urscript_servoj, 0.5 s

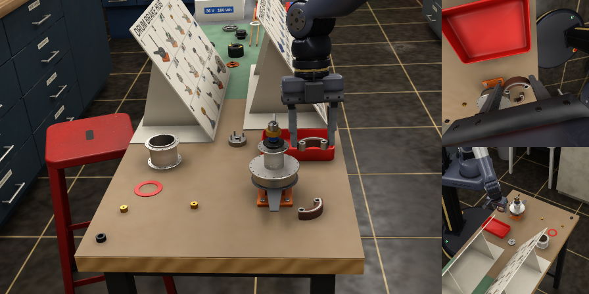R joints 54 41 89 13 61 42, 346 -312 76, 7 25 -97, -97 23 -1, 59. Torso joints 518. Camera 682 545 573, -16 -86 -48, -97 22 -7
servoj([0.9348, 0.7105, 1.5466, 0.2345, 1.0574, 0.7384])
rq_move(119)
set_torso([0.518])

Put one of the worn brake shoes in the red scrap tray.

servoj([0.8645, 0.7830, 1.4031, -0.0023, 1.2039, -0.0148])
rq_move(142)
